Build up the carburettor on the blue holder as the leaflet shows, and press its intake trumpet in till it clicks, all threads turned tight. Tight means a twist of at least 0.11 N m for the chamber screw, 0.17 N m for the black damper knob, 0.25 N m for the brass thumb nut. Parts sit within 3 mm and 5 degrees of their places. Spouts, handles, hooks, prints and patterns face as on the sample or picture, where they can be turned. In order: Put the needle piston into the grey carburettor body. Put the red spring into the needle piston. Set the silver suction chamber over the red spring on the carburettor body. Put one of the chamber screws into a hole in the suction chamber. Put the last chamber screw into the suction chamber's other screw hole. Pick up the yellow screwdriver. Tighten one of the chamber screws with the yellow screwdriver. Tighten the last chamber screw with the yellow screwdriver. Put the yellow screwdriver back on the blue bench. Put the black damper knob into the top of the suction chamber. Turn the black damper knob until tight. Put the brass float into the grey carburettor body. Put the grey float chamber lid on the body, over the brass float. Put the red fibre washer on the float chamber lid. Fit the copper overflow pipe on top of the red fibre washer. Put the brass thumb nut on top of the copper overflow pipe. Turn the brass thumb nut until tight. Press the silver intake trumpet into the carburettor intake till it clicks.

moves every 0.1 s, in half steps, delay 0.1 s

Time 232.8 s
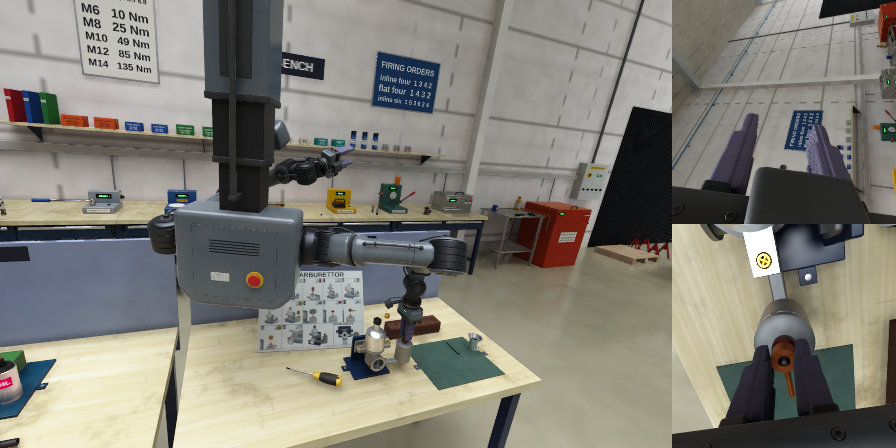C515 R580675507500600500468501595021e578566445 L515511555571469563499589545046e402559561

hold
hold
R500502500500500500513
hold
hold
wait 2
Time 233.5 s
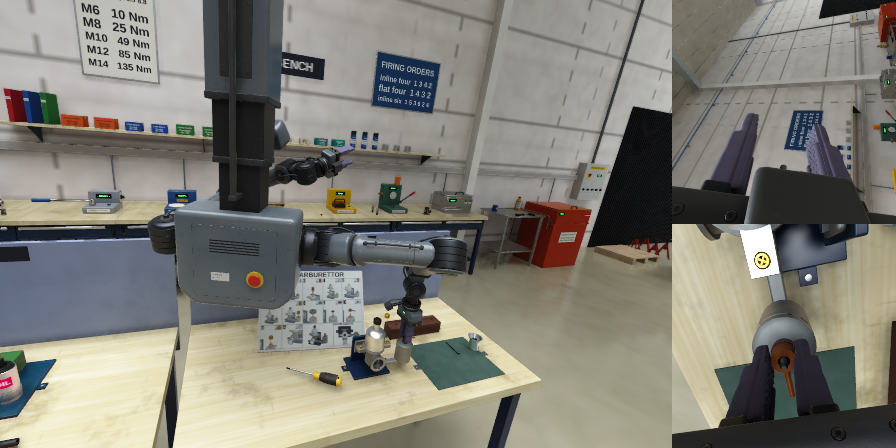C515 R580675507500600500468500595030e578566445 L515511555571469563499589545046e402559561

R500500500
hold
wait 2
R500480500
R501460503500498500510
R501450510500492500500
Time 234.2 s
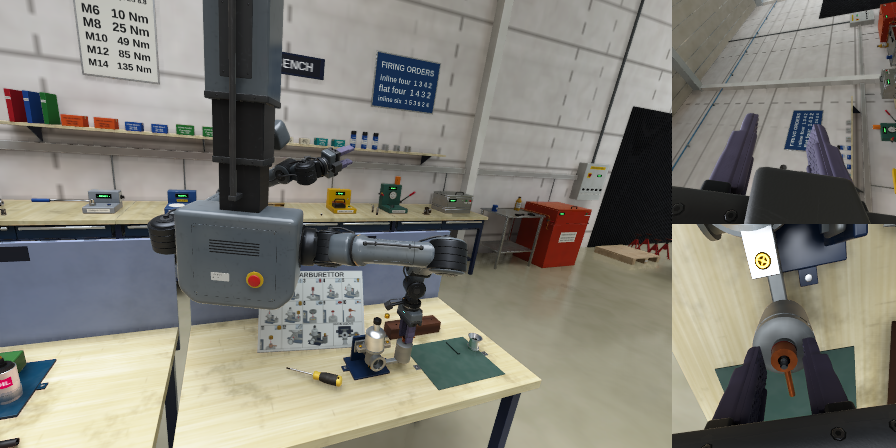C515 R580672507500600500468500595034e577565443 L515511555571469563499589545046e402559561

R500450526500482500500
R499474557500460500500
R501502587500440500500e532532573
R499524604499430502500
R500536612500424500500
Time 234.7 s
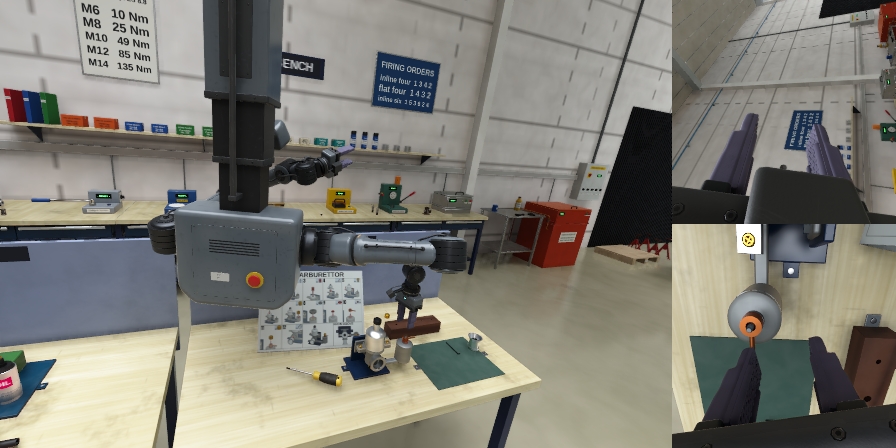C515 R580666522500600500436500577044e582570457 L515511555571469563499589545046e402559561

R501542613500422500500
R500542614500420500500
R501540613501420498500
R501540613501420498500
R501542613501420498500
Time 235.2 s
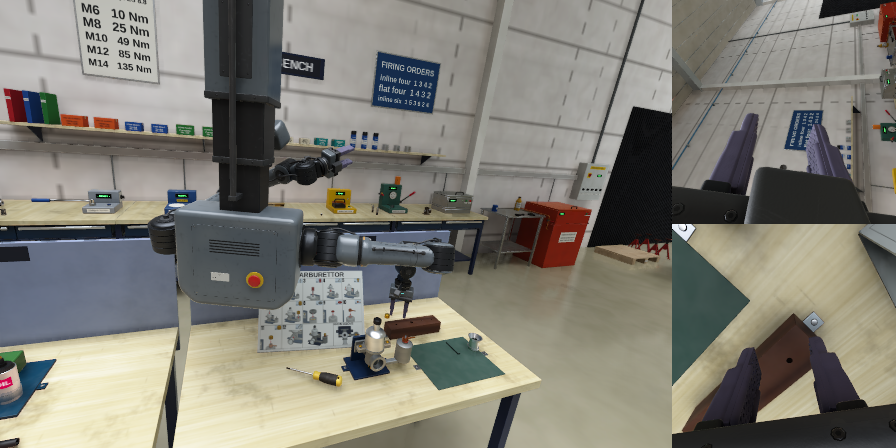C515 R581677553500600500401500512044e584585488 L515511555571469563499589545046e402559561

R501542613500422500500e470542609
R501540613500422500500
R502540611503424499500
R502546596501432498500
R502548578501444498500
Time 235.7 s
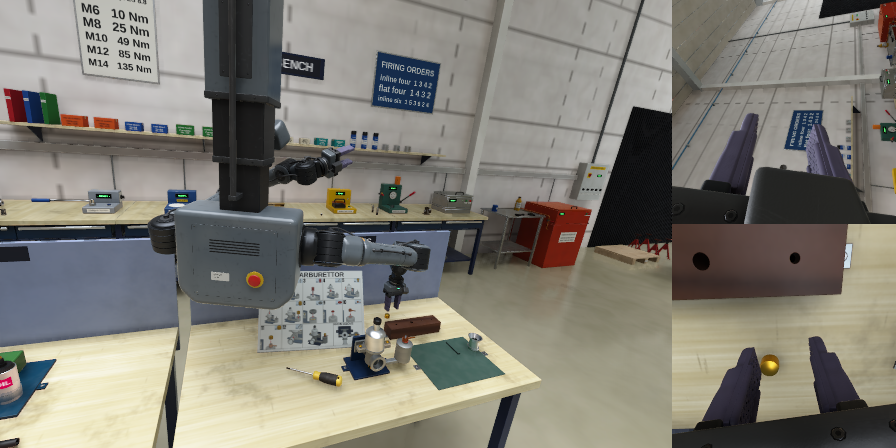C515 R581689584499600499418499442044e572596519 L515511555571469563499589545046e402559561

R502542552501464498500
R504534524502484497500
R506520506501494498500
hold
R502500501
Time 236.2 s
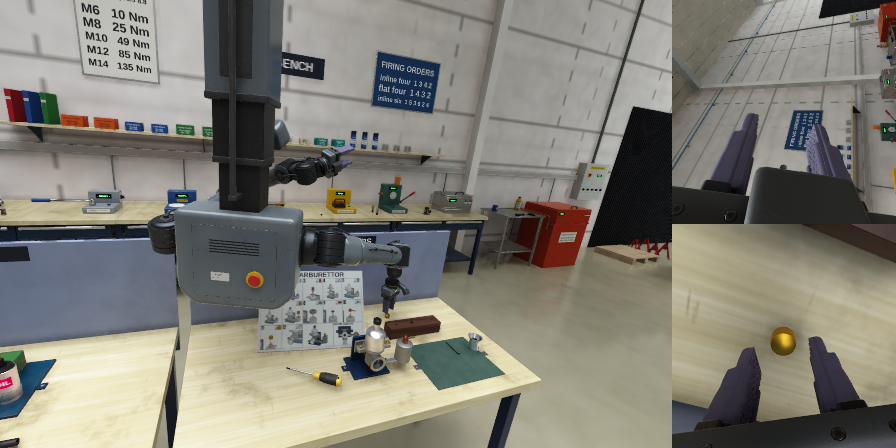C515 R582698593500600499435499424044e565600529 L515511555571469563499589545046e402559561

hold
R501502498
R500514500
R500526500
R499534502
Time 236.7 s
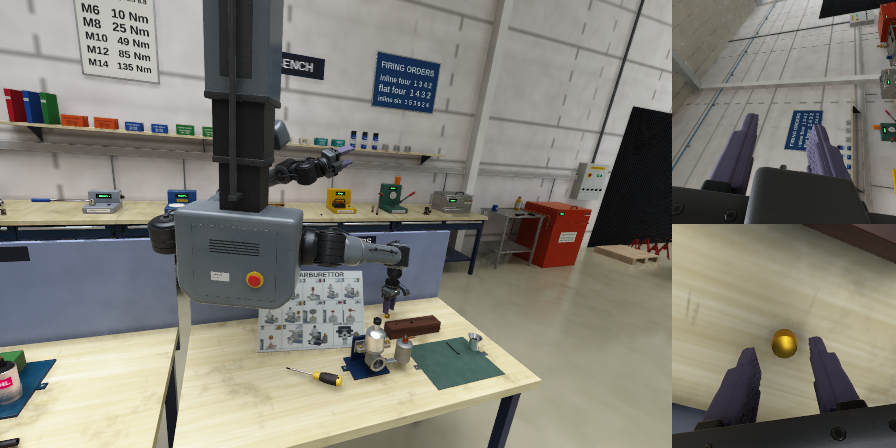C515 R582700593500600499434500425044e564601529 L515511555571469563499589545046e402559561

R500532500502500501460
R500522500502500501460
R500510500501500498460
hold
R500500500500500500469
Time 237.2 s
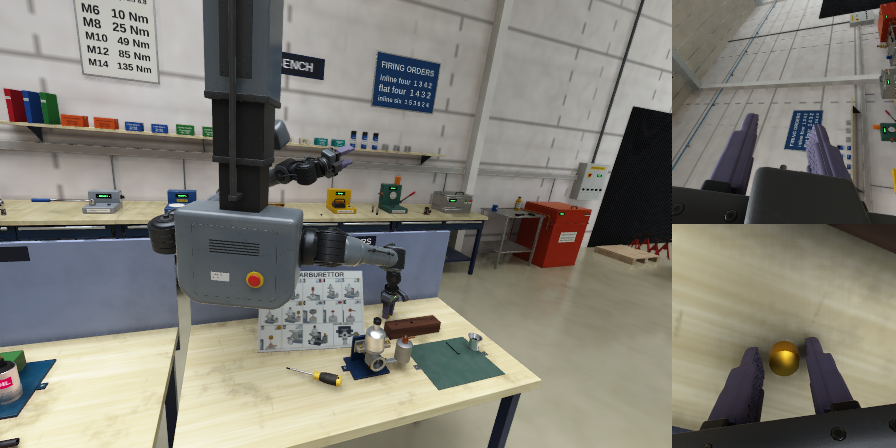C515 R582706593500600500434500425026e562604530 L515511555571469563499589545046e402559561

hold
hold
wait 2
R500488500
R500474496
R501454479
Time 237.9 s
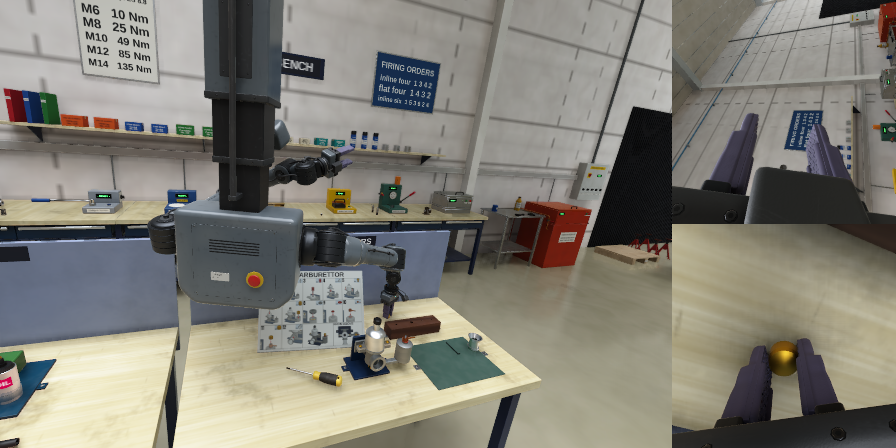C515 R581704593500600500434500424025e564602529 L515511555571469563499589545046e402559561

R501438453
R502434420
R501438396
R499444383
R499448380
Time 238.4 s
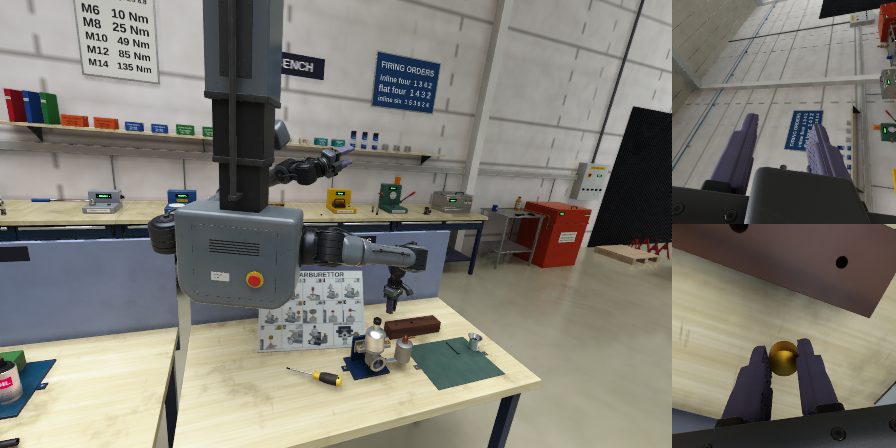C515 R581688574501600501434501425025e581591502 L515511555571469563499589545046e402559561

R500450379
R499450380
R500452379
R498454377e499448383
R499456376e487454380
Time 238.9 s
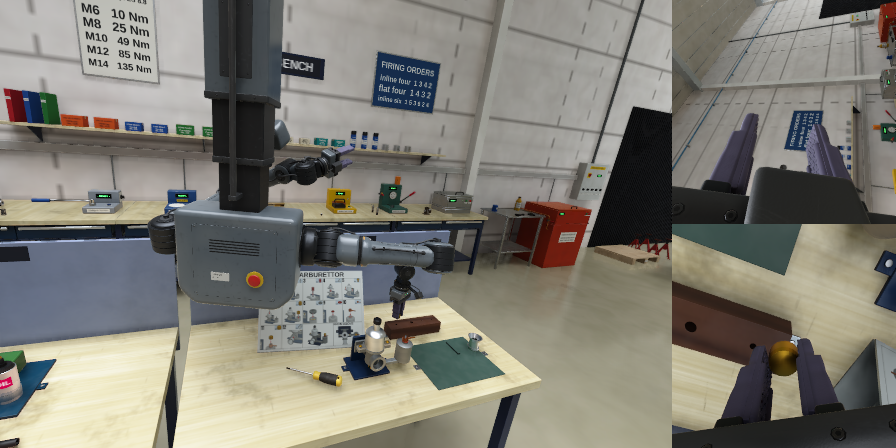C515 R581674541501600501435501424025e585576469 L515511555571469563499589545046e402559561

R498460377
R498468385
R499480397
R501500429
R500516460
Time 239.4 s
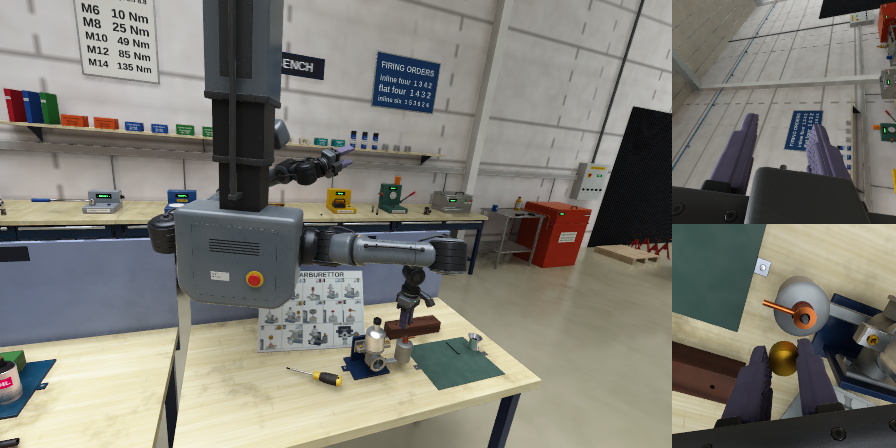C515 R580666510500600500434500425025e576564443 L515511555571469563499589545046e402559561

R500514486
hold
hold
hold
R500504500
R500508500
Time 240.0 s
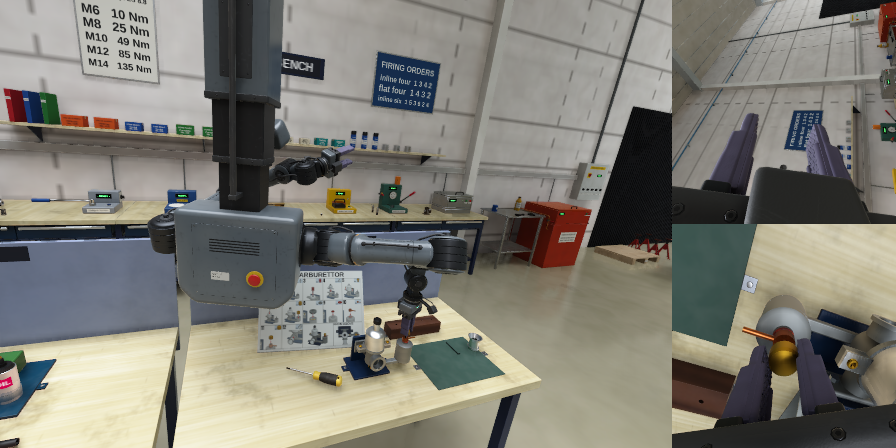C515 R580668507500600500434500424025e576564442 L515511555571469563499589545046e402559561

R500510500
R502510501
R502508501
R500508500
hold
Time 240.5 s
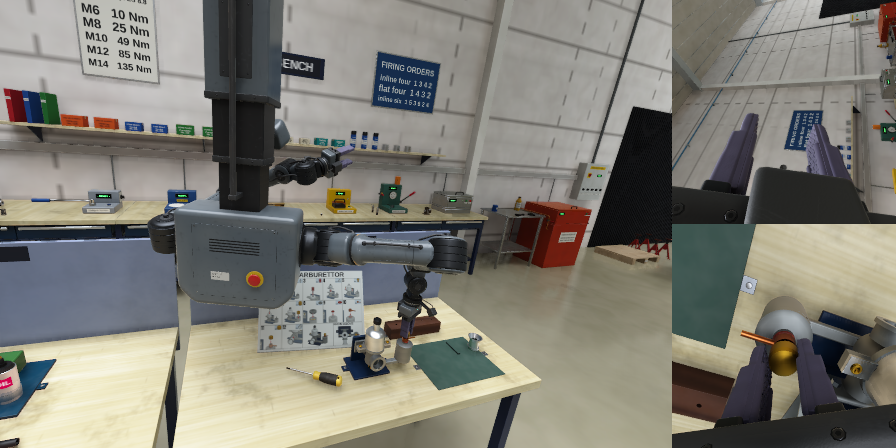C515 R580671507500600500434500424026e577564443 L515511555571469563499589545046e402559561

hold
hold
R500500500500542500500e499510494
R501500498500586500500
R501500498500600500500
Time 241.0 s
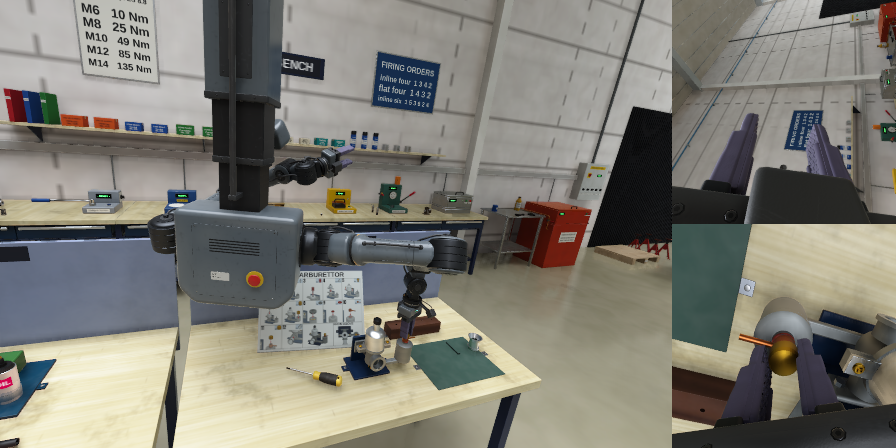C515 R580671507500600500419500441025e576566442 L515511555571469563499589545046e402559561

R501500498500598500500e499512497
R500500500500598500500
R500500500500600500500
R501500498500600500500e499512494
R501500498500600500500
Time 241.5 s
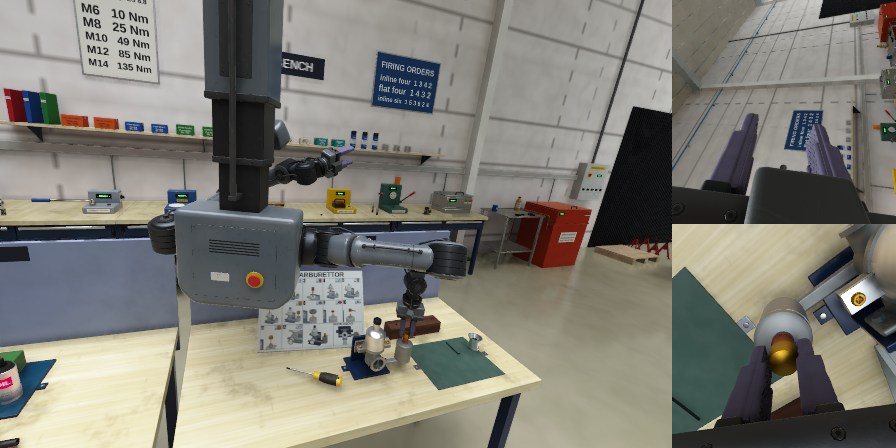C515 R580671507500600500405500531025e576569441 L515511555571469563499589545046e402559561

R503500499500600500500
R503500499500594500500e499510497
R501500498500558500500
R501498498500520500500
hold
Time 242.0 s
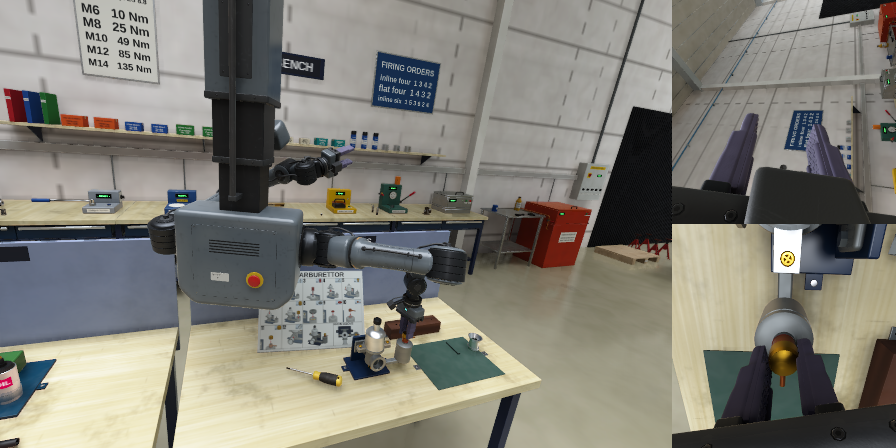C515 R580671507500600500451500587025e576570441 L515511555571469563499589545046e402559561

hold
R503500499500500500510
R503500499500500500507
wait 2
R500500500
hold
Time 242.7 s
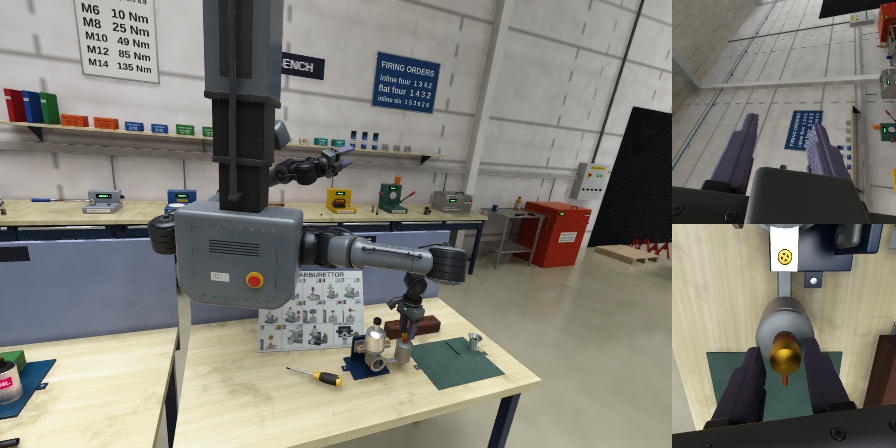C515 R580671506500600500451500587032e576570441 L515511555571469563499589545046e402559561

R499500502500490500500
R500498500500450500500
R500500500500406500500e501492503
R500500500500386500500
R500500500500384500500
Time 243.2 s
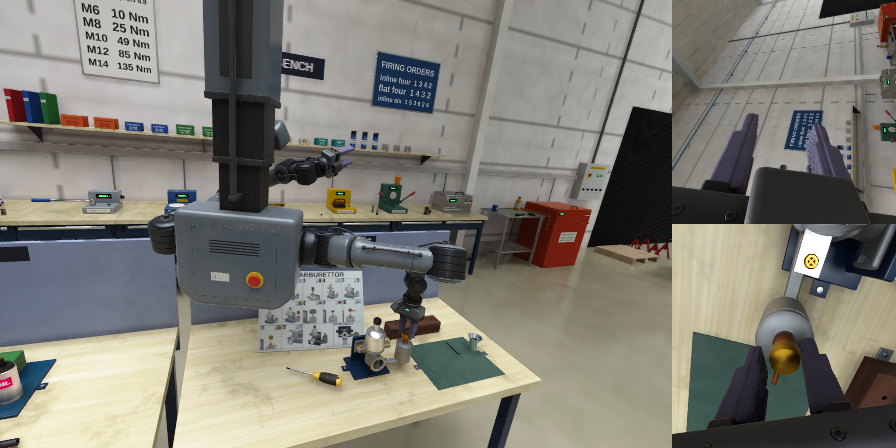C515 R580671507500600500416500554032e576569441 L515511555571469563499589545046e402559561

R500500500500384500500e500492500
R500500500500382500500
R500500500500382500500
R500500500500382500500e501490503
R499500502500382500500
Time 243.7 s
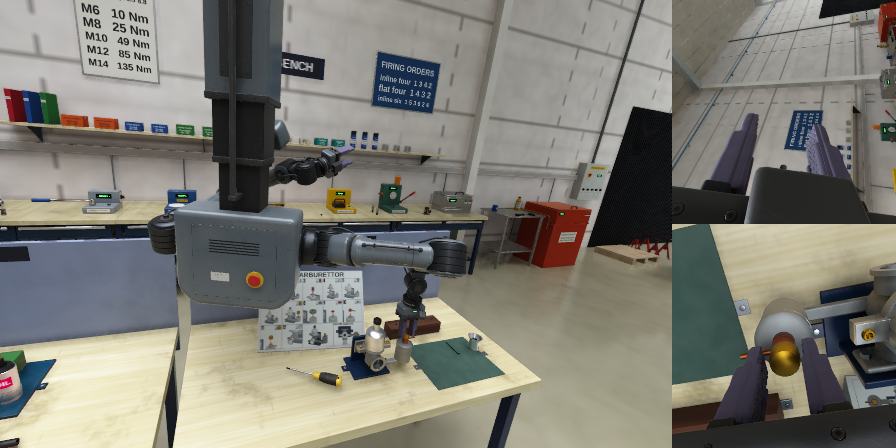C515 R580671507500600500415500448032e577566443 L515511555571469563499589545046e402559561

R500500500500384500500
R500500500500384500500e500490504
R500500500500384500500
R500500500500382500500
R500500500500382500500e501490503
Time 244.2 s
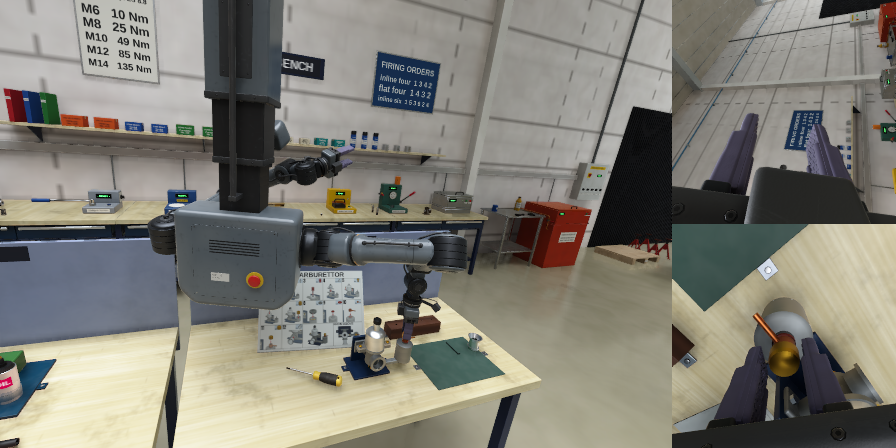C515 R580671507500600500510500400032e577562445 L515511555571469563499589545046e402560561

R500500500500384500500
R500500500500384500500
R500500500500382500500e500492504
R500500500502382501500
R500500500502384501500
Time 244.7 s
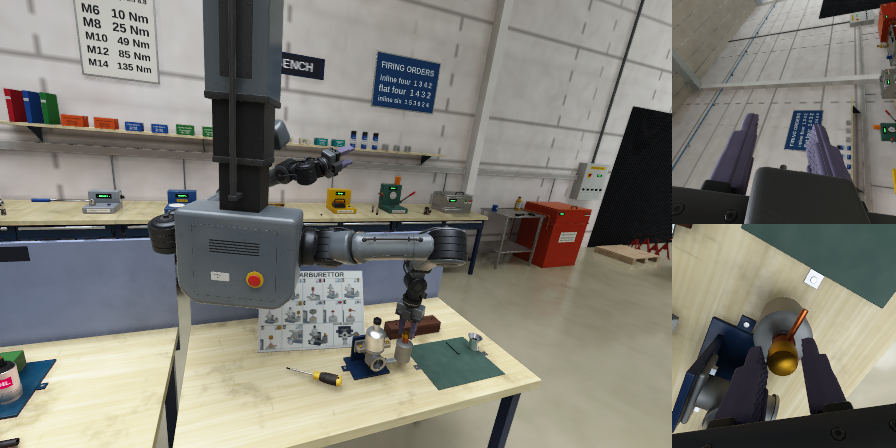C515 R580671507500600500594500466032e577559446 L515511555571469563499589545046e402559561

R500500500500384500468e500488507
R500500500500382500500
R500500500500390500500
R500500500500432500500e500498500
R500500500500484500500
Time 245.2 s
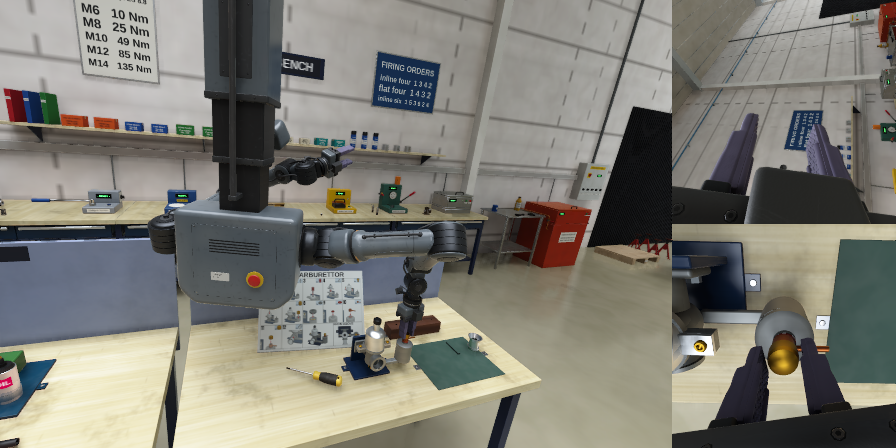C515 R580671507500600500577500564026e577557448 L515511555571469563499589545046e402559561

R500500500500546500500
R500500500500596500500
R500500500500614500500
R502500501500616500500e500516488
R502500501500618500500
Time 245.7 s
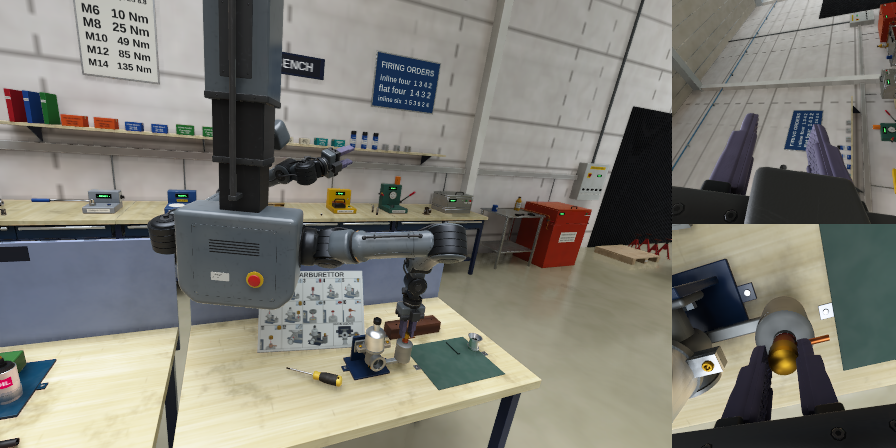C515 R580671506500600500600500503025e577559446 L515511555571469563499589545046e402559561

R502500501500618500500
R502500501500616500500
R502500501500616500500e500514493
R502500501500618500500
R503500499500618500500
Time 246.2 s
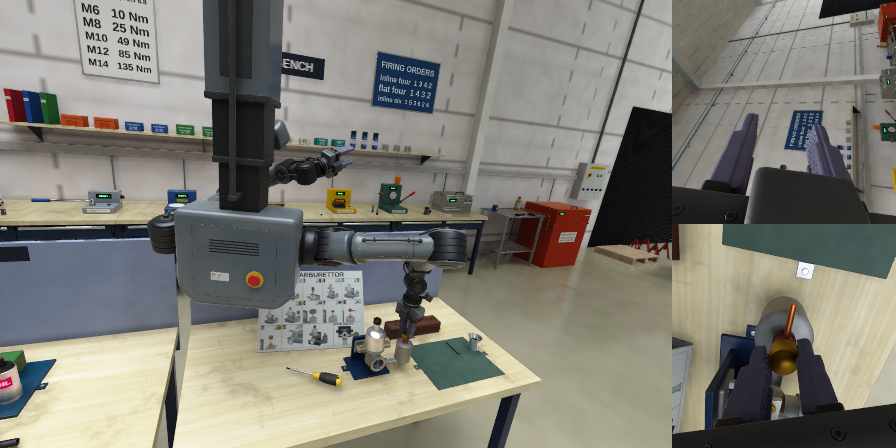C515 R580671507500600500547500411025e577562445 L515511555571469563499589545046e402559561

R503500499500618500500e499514490
R503500499500618500500
R503500499500618500500
R503500499500618500500e499514497
R503500499500618500500
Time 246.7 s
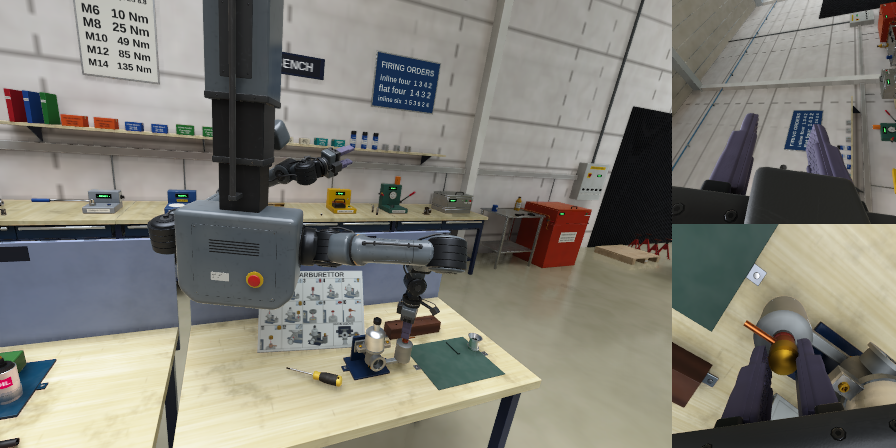C515 R580671507500600500440500420025e577565443 L515511555571469563499589545046e402559561

R503500499500618500500
R501500498500616500500e499514497
R501500498500616500500
R501500498499618502500e500514496
R501500498499618502500
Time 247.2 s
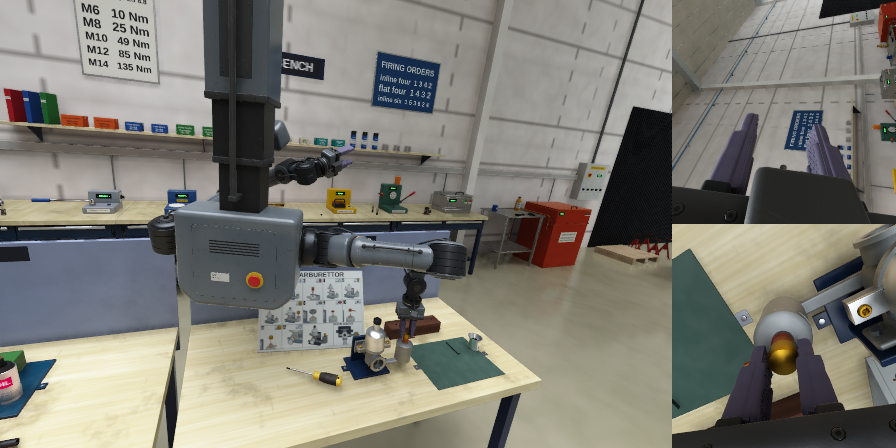C515 R580671507500600500402500519025e576568442 L515511555571469563499589545046e402559561

R501500498500618500500
R501500498500610500500e499512494
R501500498500566500500
R501500498500522500500
R501500498500504500500
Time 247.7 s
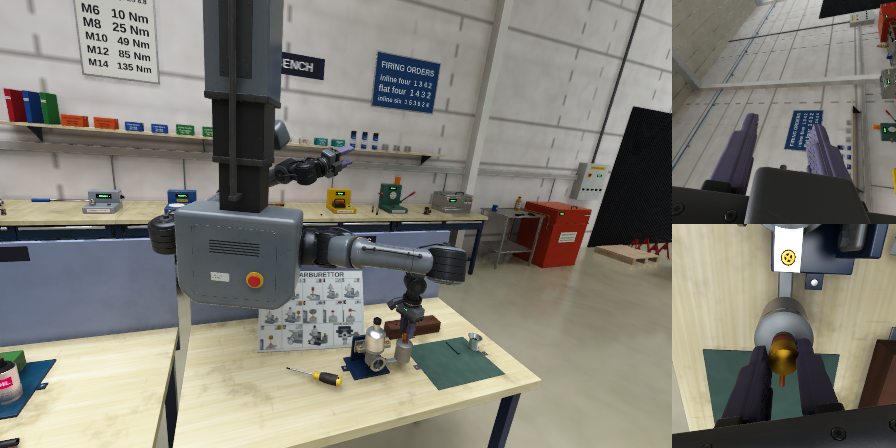C515 R580671507500600500450500587025e576570441 L515511555571469563499589545046e402559561

hold
R501500498500500500510
R501500498500500500508
hold
hold
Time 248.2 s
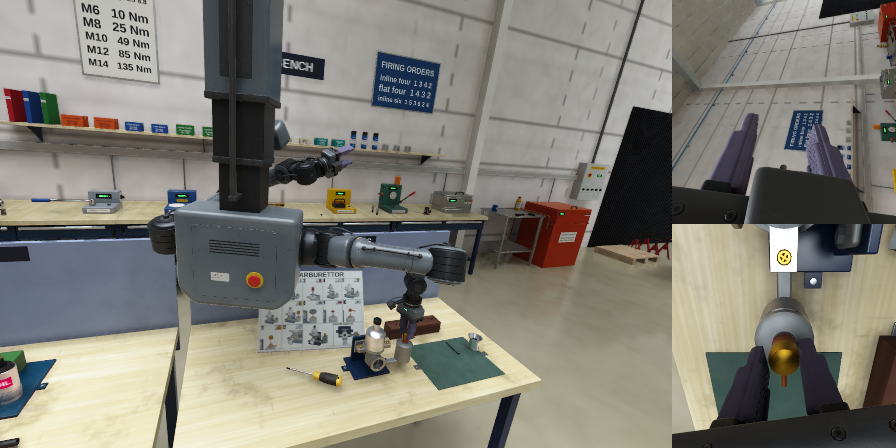C515 R580671506500600500451500587035e576570441 L515511555571469563499589545046e402559561

R499498502500492500500
R499498502500450500500
R500500500500406500500e501494503
R500500500500386500500
R500500500500382500500
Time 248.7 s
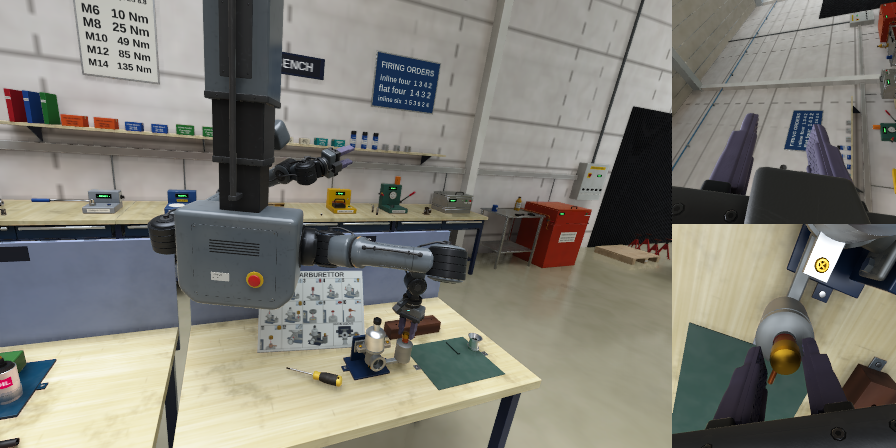C515 R580671507500600500410500545033e576569441 L515511555571469563499589545046e402559561

R500500500500382500500e500490507
R499500502500384500500
R498500499500384500500e500492504
R500500500500382500500
R500500500500382500500e501492503
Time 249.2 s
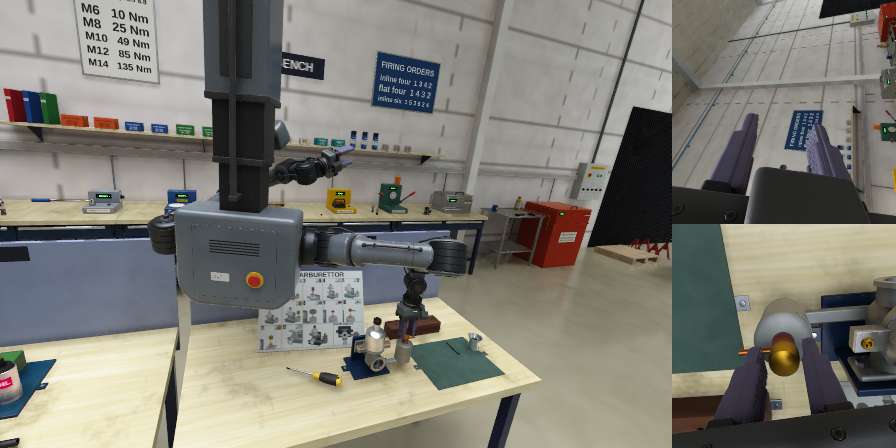C515 R580671507500600500421500439033e577565443 L515511555571469563499589545046e402559561

R500500500500382500500
R500500500500384500500
R500500500500384500500e500490507
R500500500500382500500
R500500500500382500500
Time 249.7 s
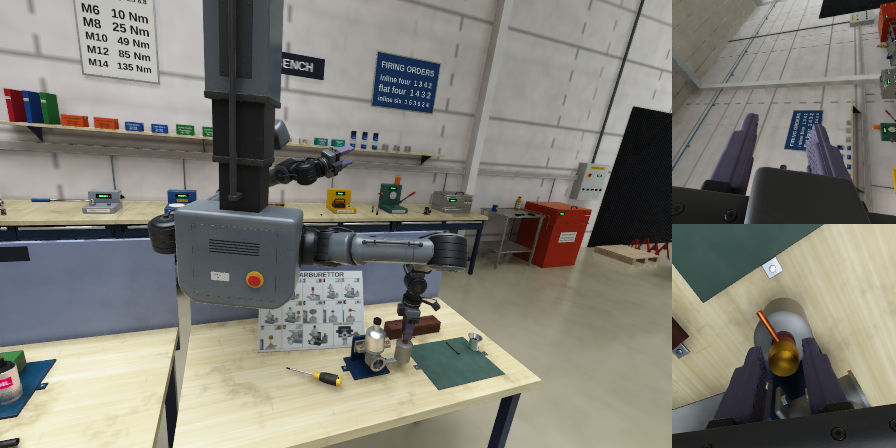C515 R580671506500600500532500405033e577562444 L515511555571469563499589545046e402559561

R500500500500384500500e500492507
R500500500500384500500
R500500500500382500500
R500500500500382500500e500490504
R500500500500384500500
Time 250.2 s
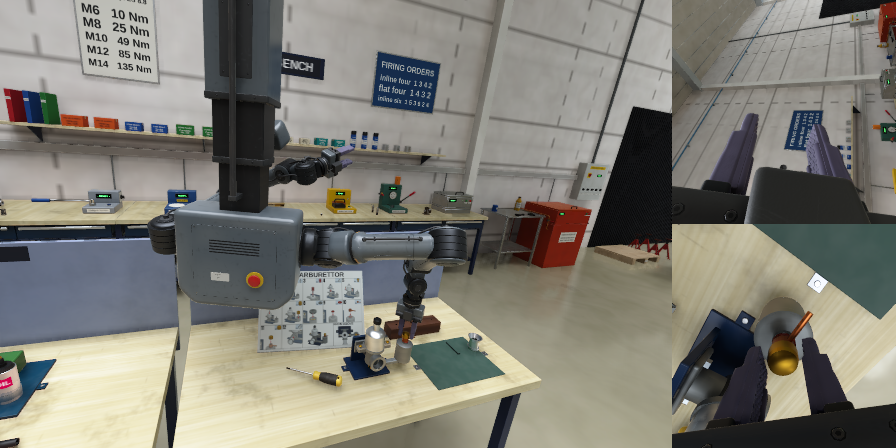C515 R580671507500600500597500477033e577559446 L515511555571469563499589545046e402559561

R500500500500384500467
R500500500500382500500e500490504
R500500500500390500500
R500500500500432500500
R501500498500486500500
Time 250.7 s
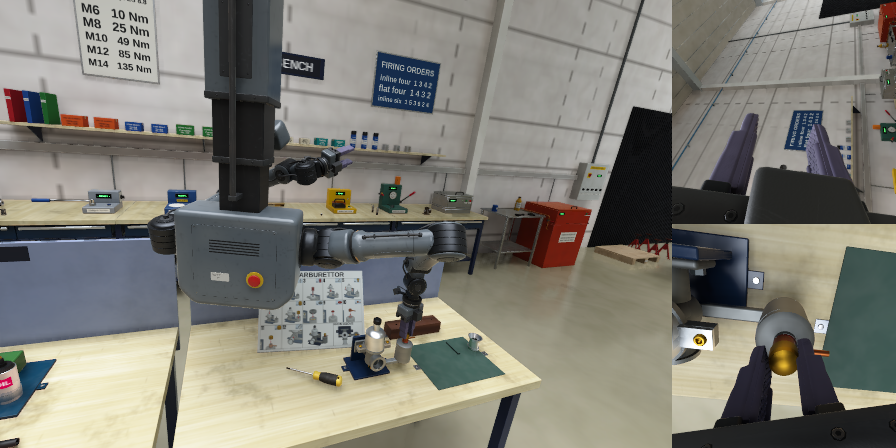C515 R580671507500600500575500566025e577557448 L515511555571469563499589545046e402559561

R501500498500546500500
R501500498500594500500e501512491
R501500498500614500500
R501500498500618500500
R501500498500618500500e499514490
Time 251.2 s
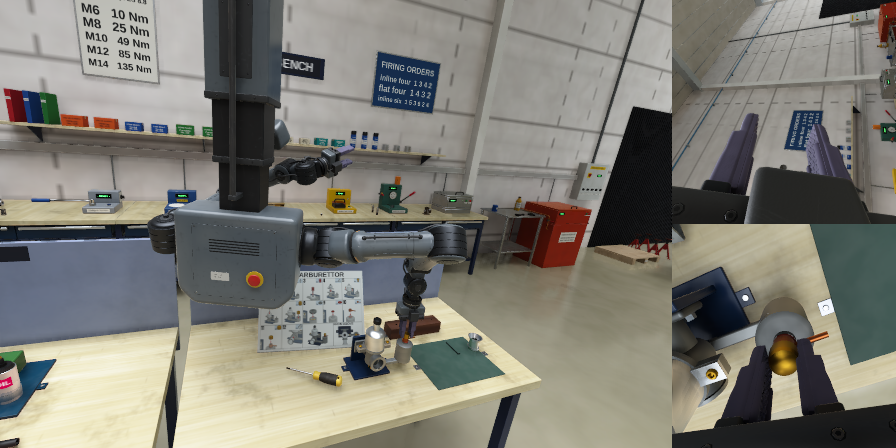C515 R580671507500600500600500491025e577559447 L515511555571469563499589545046e402559561

R501500498500616500500
R501500498500616500500
R501500498500618500500e500512493
R501500498500618500500
R501500498500616500500
